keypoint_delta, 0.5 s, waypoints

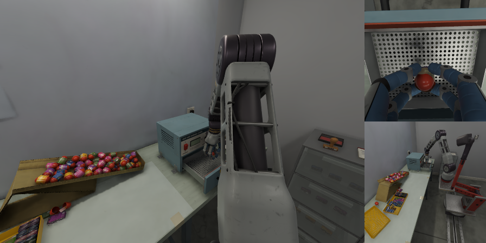R 173 472 627, 0 100 -1, -79 0 -62, 10, tips 19 -13 145, 18 13 145, -18 12 145, -18 -13 145. Base. Camera 591, 0 38 92, 100 0 0

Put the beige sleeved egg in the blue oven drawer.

R499548501492500494508500506t500505498i500491497m501491496r501508497 B500500500
